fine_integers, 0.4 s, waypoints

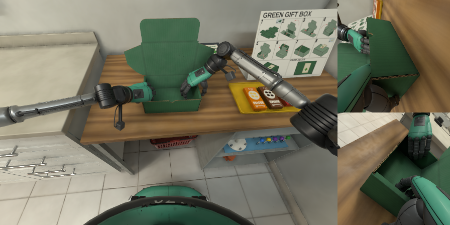R 545 -122 22, 1 -7 -100, -11 99 -7, 68, tips 15 7 124, 21 88 125, 4 92 125, -13 87 122, -28 90 109. L 526 108 28, 65 11 -75, -18 98 -2, 7, tips 13 -39 123, 21 -61 125, 4 -63 124, -12 -64 122, -27 -65 109. Base. Head 0 49. Camera 122 0 480, 58 0 -82, 0 -100 0
54522,-12181,2164,-1774,31256,-1123,6817,1470,674,12419,2091,8775,12518,394,9207,12535,-1282,8741,12166,-2790,9011,10871,52638,10755,2761,-2206,24104,624,747,1269,-3917,12285,2083,-6061,12467,365,-6266,12446,-1227,-6430,12169,-2729,-6542,10933,0,0,0,-15,8497

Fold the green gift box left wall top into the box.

54764,-11937,5610,-1826,31279,-1405,5714,1492,737,12424,2105,8551,12511,401,8573,12508,-1286,8686,12167,-2782,8845,10901,52758,10884,3544,-2212,23922,744,1985,1273,-2990,12286,2086,-6761,12464,365,-6904,12437,-1228,-7198,12170,-2735,-7212,10934,16,-9,2,-17,8499
